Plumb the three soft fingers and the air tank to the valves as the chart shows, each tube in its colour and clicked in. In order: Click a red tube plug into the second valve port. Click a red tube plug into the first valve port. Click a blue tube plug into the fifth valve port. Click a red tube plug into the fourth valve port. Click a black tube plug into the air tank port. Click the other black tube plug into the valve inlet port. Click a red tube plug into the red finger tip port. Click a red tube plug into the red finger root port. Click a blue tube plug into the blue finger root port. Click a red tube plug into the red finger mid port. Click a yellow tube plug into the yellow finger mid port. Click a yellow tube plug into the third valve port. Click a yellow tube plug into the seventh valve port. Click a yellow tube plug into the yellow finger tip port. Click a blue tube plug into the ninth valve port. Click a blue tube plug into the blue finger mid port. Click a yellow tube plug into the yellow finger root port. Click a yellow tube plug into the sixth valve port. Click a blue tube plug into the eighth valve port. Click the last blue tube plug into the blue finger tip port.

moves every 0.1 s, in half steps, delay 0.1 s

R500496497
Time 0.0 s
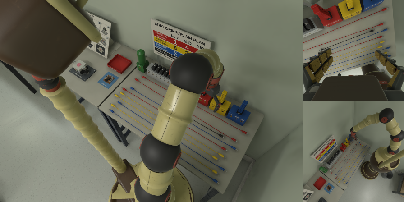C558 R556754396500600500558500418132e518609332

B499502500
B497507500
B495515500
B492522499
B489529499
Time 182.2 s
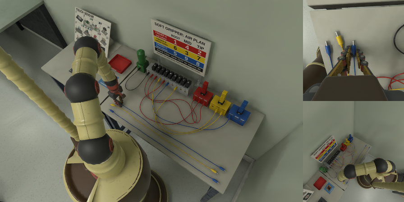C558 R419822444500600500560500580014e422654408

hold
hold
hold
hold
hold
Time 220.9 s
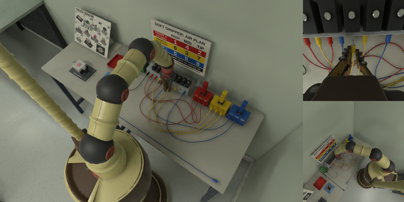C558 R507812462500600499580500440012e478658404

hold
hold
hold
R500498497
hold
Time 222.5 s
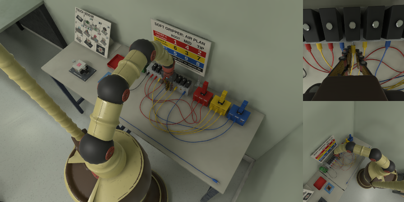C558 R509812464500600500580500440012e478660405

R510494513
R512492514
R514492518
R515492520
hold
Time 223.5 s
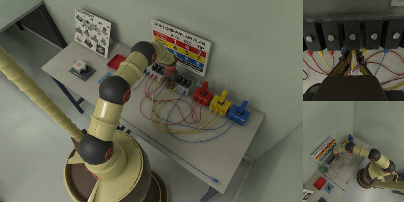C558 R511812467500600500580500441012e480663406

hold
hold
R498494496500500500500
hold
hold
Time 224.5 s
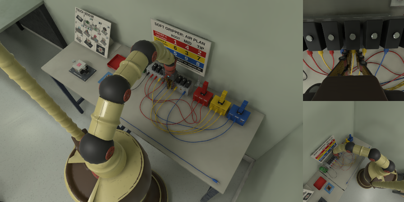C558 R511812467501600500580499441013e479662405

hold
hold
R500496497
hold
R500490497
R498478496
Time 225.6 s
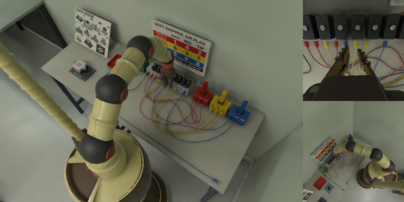C558 R506804465501600500583499445027e475653403

R383498451499450502500
R382502453499448502500
R380504451499446502500
R380502451500446500500
R380502451500446500500
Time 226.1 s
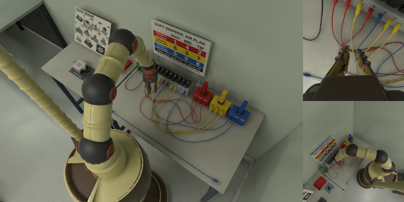C558 R476803454501600500599499484027e460643402

R380502451499446502500
R380504451499446502500
R380504451500446503500
R382502453500446503500
R385502452499446502500
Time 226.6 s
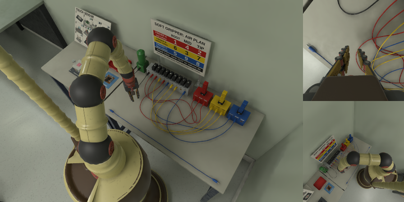C558 R445805443501600501595499532027e440638401

R388504455499450502500
R395508455499454502500
R404510463500462503500
R419514467500470503500
R435516472499478502500
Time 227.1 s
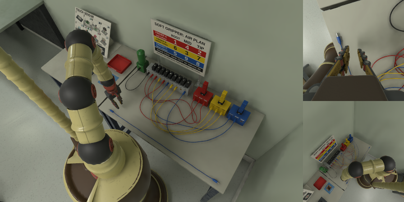C558 R417807432501600501573499569027e421638398

R452514477499486502500
R467508487500492503500
R482504491500496503500
R491500495
hold
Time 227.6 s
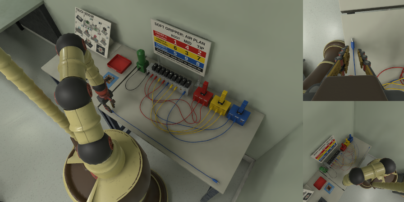C558 R406811428500600501563500577027e413640398

hold
hold
hold
R500512497501498498500
R501528496500494497500
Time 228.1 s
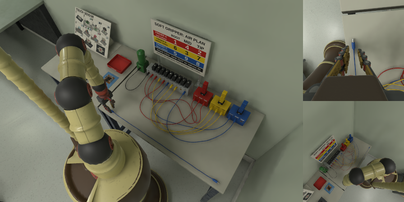C558 R405811428499600500563500577027e412641398

R501542496
R500542497500496500500
R501536496
R501524496
hold
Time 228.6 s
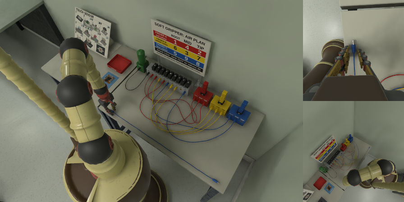C558 R406821427500600500561500580027e411650402

R498500496
R500500497501500498473
hold
R500500497500500500500
hold
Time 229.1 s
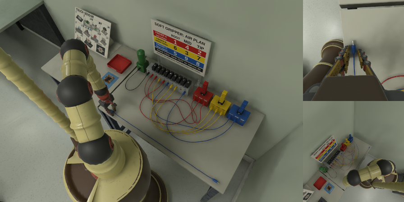C558 R406822427501600500561499580027e411651402

hold
hold
hold
hold
hold
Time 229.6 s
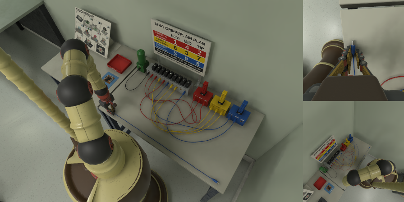C558 R406822427500600500561500580012e411651402

hold
hold
hold
R500482497
R501466498
R509446507500508500500
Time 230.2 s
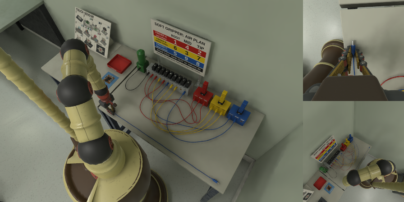C558 R406822427500600500561500580012e411650402

R523440516500518500500
R544448538500536500500
R563464552500550500500
R577472564498558499500
R581472569498562499500
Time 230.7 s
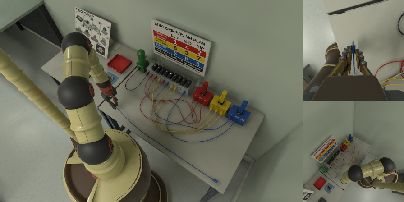C558 R416809436500600500580500560012e422641401

R582472570501564498500
R582472567501564498500
R584472564501562498500
R589472558501562498500
R604480539501556498500
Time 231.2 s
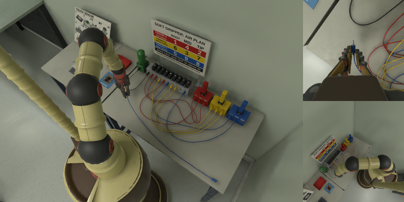C558 R438803454500600499600500507012e437641404

R619486520501550498500
R628496496501542498500
R629498482501534498500
R628502471501528498500
R626502467500526497500
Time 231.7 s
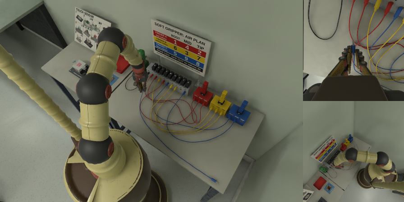C558 R466802457500600500596500471012e454642403

R625504464500524497500
R625504464500524497500
R623506464498524499500
R620506467498522499500
R606510482501518498500
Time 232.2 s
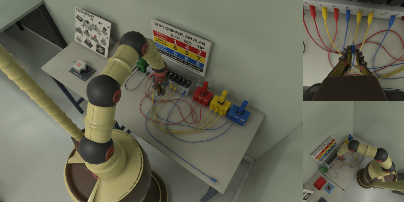C558 R498804448500600499586500450012e474645398

R589518497501514498500
R564528515500508497500
R545530528500504497500
R525526527
R514514518
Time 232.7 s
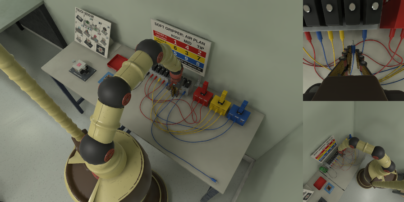C558 R519810448499600499580500440012e486655397

hold
hold
hold
hold
R505498504
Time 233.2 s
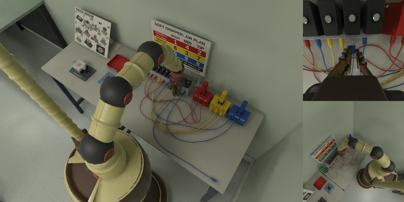C558 R521812451500600500580499440012e487657398

R508498509
R510498510
R510496510
R508496509
R509494512
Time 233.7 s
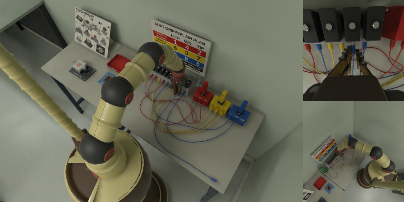C558 R523812453500600499580499440012e488659399

R510494513
R513494516
R514494518503500500500
R515494520
hold
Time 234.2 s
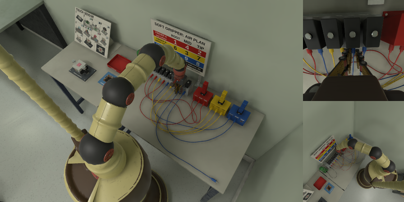C558 R525812456499600498580500440012e488662400

hold
R503494505
R500496500
hold
R501496498
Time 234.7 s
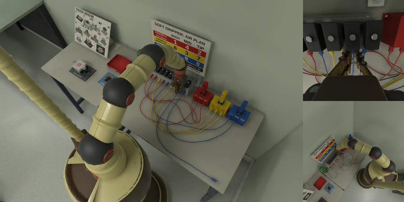C558 R526812456500600499580500440012e489662400

hold
hold
R498496496500500500500
hold
hold
hold
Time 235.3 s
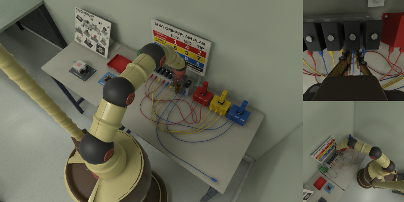C558 R526812456500600499580500440012e488662400

R498496496500500500515
hold
hold
hold
hold
hold
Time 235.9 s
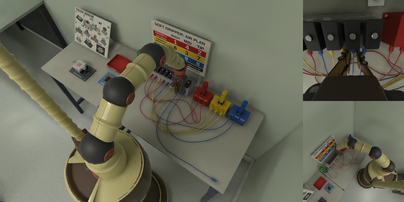C558 R525812456500600499580500441023e488662400

hold
hold
R500490497
R500476497
R500462487501498498500
R501452463501492498500
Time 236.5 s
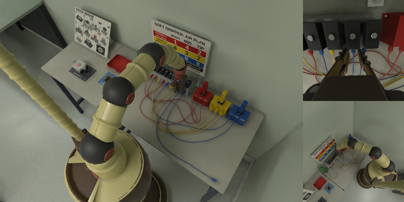C558 R526811456500600499580500440027e488660399

R505454430500482500500
R518468397500470500500
R528486374499460502500
R537496366499456502500
R541500367499454502500
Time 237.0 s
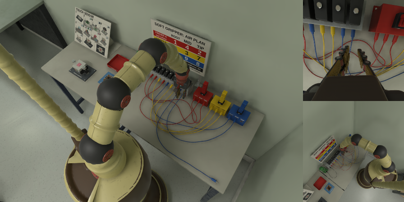C558 R529803434500600500592500461027e493645386

R543502368500454500500
R543502368498452499500
R543500368498452499500
R543500368498452499500
R543502368498454499500
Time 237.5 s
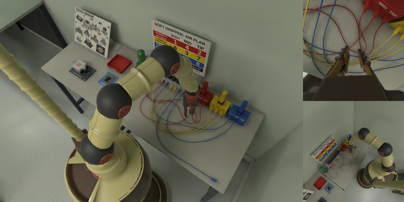C558 R539803404500600501600500498027e502640372

R545502372498454499500
R542502375498456499500
R543502378498456499500
R541502380498456499500
R540502381498458499500
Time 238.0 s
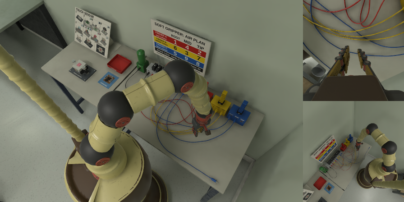C558 R550805368500600501591500541027e514638348

R540500381497458500500
R540500381497458500500
R539502383498458499500
R539502383498458499500
R540502381498458499500
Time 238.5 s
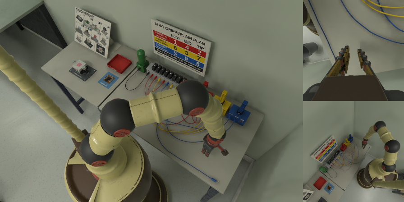C558 R559805341499600501572500569027e520639332

R539504386498458499500
R535510395498464499500
R529512411497470498500
R523514429497476498500
R515514448497482500500
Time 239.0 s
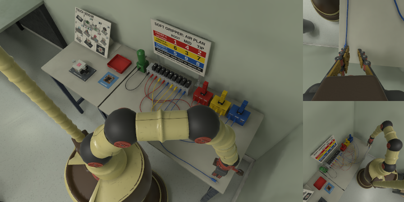C558 R568808313499600501545499589027e524643313

R512508466498488499500
R506504479498494499500
hold
hold
hold
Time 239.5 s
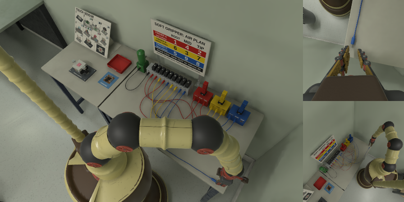C558 R571811304499600501536500593027e526646307

hold
hold
R496496502
hold
hold
hold
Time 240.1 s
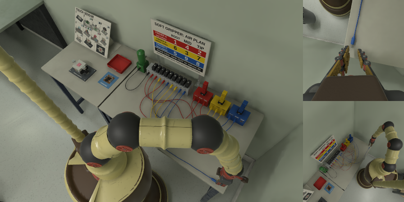C558 R571811305499600500536500593027e526646308

R486510502500518500500
R479528501500534500500
R473542502498540499500
R480542500500532497500
R487534500500520497500
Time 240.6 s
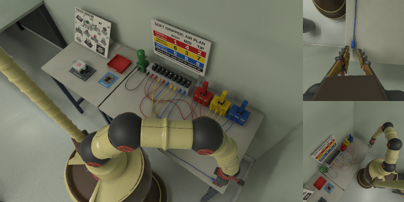C558 R568816305499600500553500585027e527650308

R494524501500508500473
hold
R497500500
hold
hold
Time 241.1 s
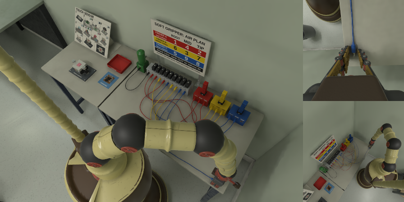C558 R567822305500600500560500580027e528655308

hold
hold
hold
hold
hold
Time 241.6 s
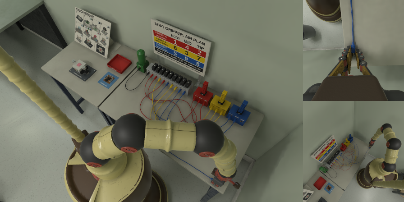C558 R566822305500600500560500580012e528655308

hold
hold
R497482500
R498464503
R504442514500508500500
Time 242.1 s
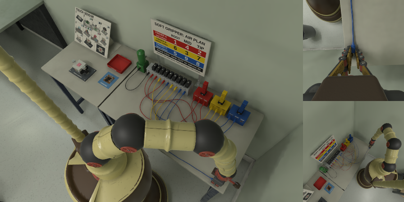C558 R566820305500600500560500580012e528654308

R512434530500518500500
R529440556500534500500
R542458582500550500500
R551474597500560500500
R550484601500562500500
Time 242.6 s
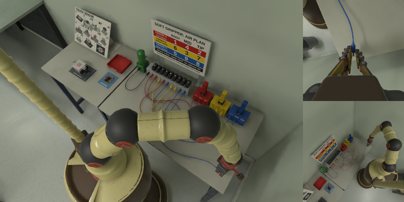C558 R574808318500600499580500560012e525645315

R553488601501564498500
R552490599501566498500
R552490599501566498500
R550490601501564498500
R550490601501564498500
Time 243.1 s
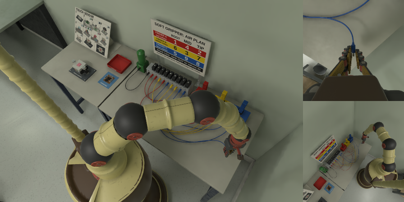C558 R588806343500600499600501507012e528649331

R552490599501566498500
R550490598501564498500
R548492594502560497500
R546500587502550497500
R543510577501540498500
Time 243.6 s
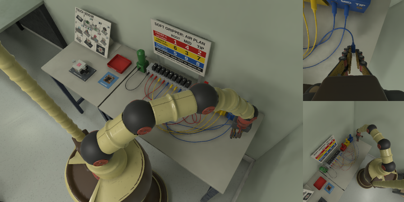C558 R604805371500600499587500450012e531662347

R536522564501524498500
R532528550501510498500
R521524532
R512514517
R505502507
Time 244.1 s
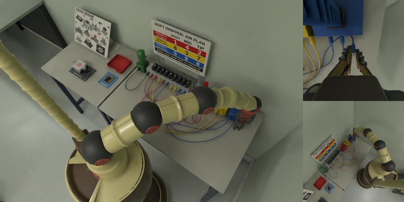C558 R611811382499600499580500441012e534675353

R500496503
R497494500501500498500
hold
hold
R495492493500494500500
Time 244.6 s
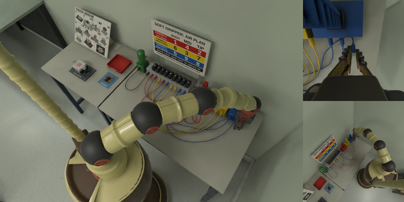C558 R612812382500600499580500441012e534676353

R488488483500486500500
R477480464500472500500
R467476448500460500500
R466476440500450500500
R467484441499442502500
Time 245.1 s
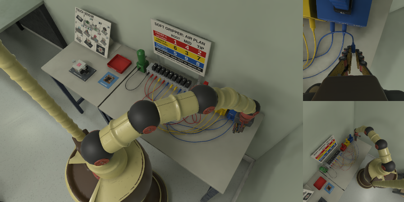C558 R607808375501600500592499460012e533669350

R474498446499438502500
R478506450499436502500
R480508451499436502500
R481506450500436500500
R481504450500434500500
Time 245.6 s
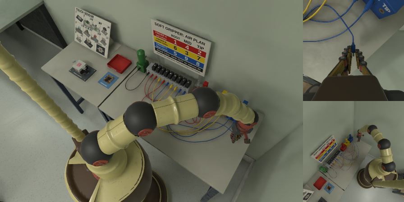C558 R601809361500600500599500515012e532662342

R478504450500434500500
R480504451500436500500
R480508454500438500500
R485510458500444500500
R486518466500454500500
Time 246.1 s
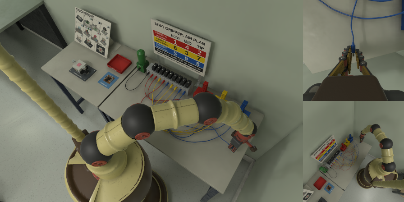C558 R597811349500600501575500566012e532659335

R489534476498470499500
R491548488498484499500
R494542498
R497526500500498500515
R499508502
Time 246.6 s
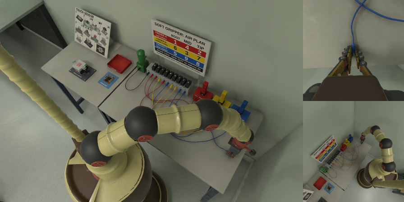C558 R595821344500600500561500579012e534666333

hold
hold
hold
hold
R497494500
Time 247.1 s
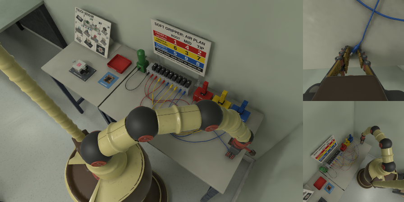C558 R595822344500600500561500579027e534667333

R497482500
R497464500
R497442500500504500500
R497432500500514500500
R494450501500536500500
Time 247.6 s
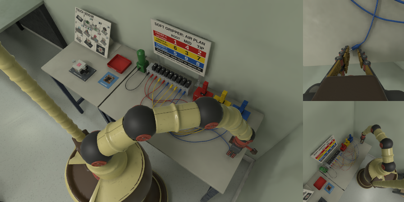C558 R595814344500600500563500578027e533662333

R493478502500560500500
R492498504500580500500
R495498506500590500500
R492498507500596500500
R491496505500598500500
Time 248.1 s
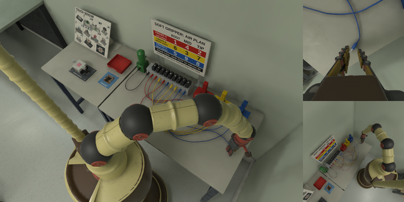C558 R594811345500600500598500518027e531657333

R489496504500598500500
R492496504500596500500
R492496504500596500500
R492498504500598500500
R492496504500598500500
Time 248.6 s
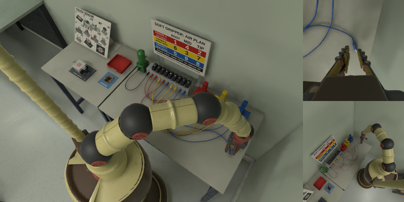C558 R593811346500600500583500444027e531656334

R489498504500598500500
R491496505501596498500
R489498504501596498500
R492496504500596500500
R492498504500592500500
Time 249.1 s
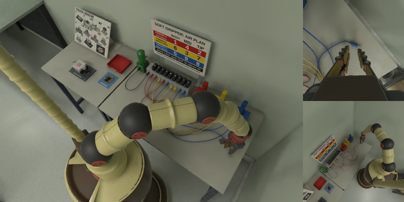C558 R591811347500600500511500401027e530656335

R493498505500582500500
R492498504500570500500
R493496502500556500500
R493496502500544500500
R496496502500530500500
